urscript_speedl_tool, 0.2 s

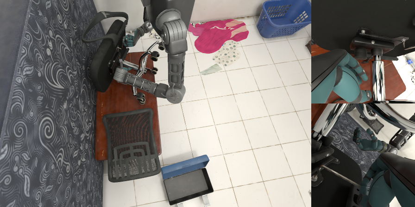R -229 1063 853, -98 -12 -16, 15 4 -99, 0, tips 18 38 107, 19 51 108, 7 45 63, -10 43 56. L -190 1143 676, 53 62 58, 82 -55 -17, 22, tips 15 -29 124, 21 -66 126, 4 -66 125, -12 -66 122. Base. Camera 1839, 1 94 34, 100 -1 0

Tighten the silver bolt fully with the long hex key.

speedl(in_tool([0.002, -0.049, -0.027, -0.02, -0.30, 0.56]), a=5) # right
rq_move(255) # right
set_thumb([0.000, 0.000, 0.000]) # right
set_index([0.000, 0.000, 0.000]) # right
set_middle([0.000, 0.000, 0.000]) # right
set_ring([0.000, 0.000, 0.000]) # right
speedl(in_tool([0.000, 0.000, 0.000, 0.00, 0.00, 0.00]), a=5) # left
rq_move(196) # left
set_thumb([0.000, 0.000, 0.000]) # left
set_index([0.000, 0.000, 0.000]) # left
set_middle([0.000, 0.000, 0.000]) # left
set_ring([0.000, 0.000, 0.000]) # left
set_base([0.000, 0.000, 0.00])
